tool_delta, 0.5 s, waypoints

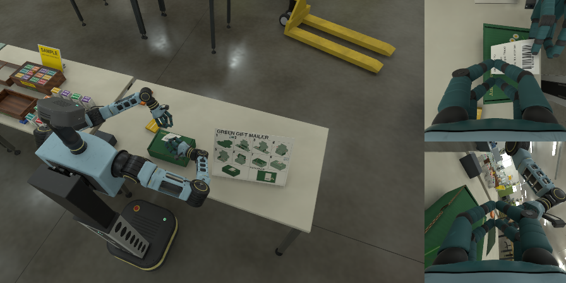R -300 1220 819, -87 5 50, 13 -94 32, 0, tips 19 -6 131, 19 8 131, -19 6 131, -19 -7 131. L -311 1211 937, 44 84 -33, -35 -18 -92, 0, tips 18 4 131, 19 -9 131, -19 -6 131, -19 6 131. Base. Camera 2190, -4 83 56, 100 4 0

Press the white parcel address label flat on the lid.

R487470503501501500500t500503499i500497499m500496499r500503499 L511501565500500500500t500497499i500504498m500505498r500496498 B500500500
